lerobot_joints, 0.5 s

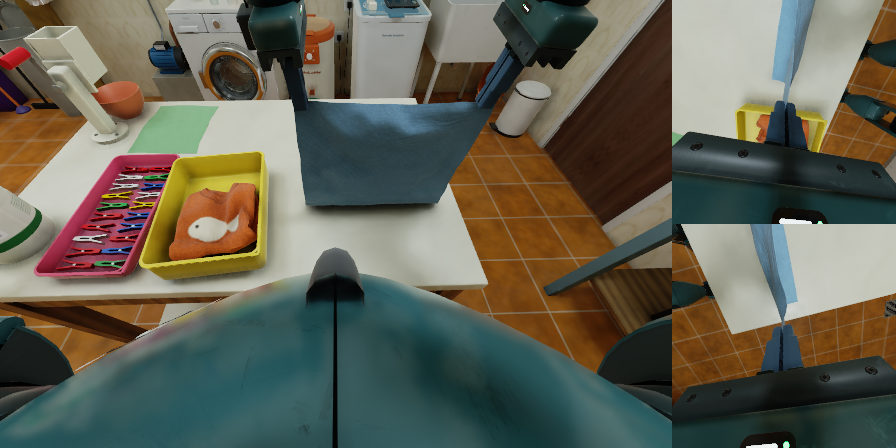R joints 135 45 -125 99 -60 79 -49, 472 -228 1157, 10 9 -99, 99 2 10, 2. L joints 123 23 -106 92 -63 80 -25, 466 53 1158, 10 -9 -99, -100 -1 -10, 2. Torso joints 439. Base. Head 0 55. Camera 101 0 1356, 57 0 -82, 0 -100 0
{"right_j1.pos": 135.5, "right_j2.pos": 45.4, "right_j3.pos": -124.6, "right_j4.pos": 98.5, "right_j5.pos": -60.1, "right_j6.pos": 78.9, "right_j7.pos": -48.9, "right_grip.pos": 1, "left_j1.pos": 122.8, "left_j2.pos": 23.3, "left_j3.pos": -106.0, "left_j4.pos": 92.4, "left_j5.pos": -63.0, "left_j6.pos": 80.2, "left_j7.pos": -25.1, "left_grip.pos": 2, "t1.pos": 439.4, "forward.pos": 0.0, "left.pos": 0.0, "turn_left.pos": 0.0, "pan.pos": -0.1, "tilt.pos": 55.0}

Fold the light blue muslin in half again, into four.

{"right_j1.pos": 134.7, "right_j2.pos": 53.7, "right_j3.pos": -124.4, "right_j4.pos": 113.2, "right_j5.pos": -65.6, "right_j6.pos": 77.2, "right_j7.pos": -40.8, "right_grip.pos": 0, "left_j1.pos": 122.0, "left_j2.pos": 26.3, "left_j3.pos": -107.2, "left_j4.pos": 106.3, "left_j5.pos": -65.2, "left_j6.pos": 75.1, "left_j7.pos": -15.6, "left_grip.pos": 0, "t1.pos": 439.0, "forward.pos": 0.0, "left.pos": -0.2, "turn_left.pos": 0.0, "pan.pos": -0.2, "tilt.pos": 55.0}
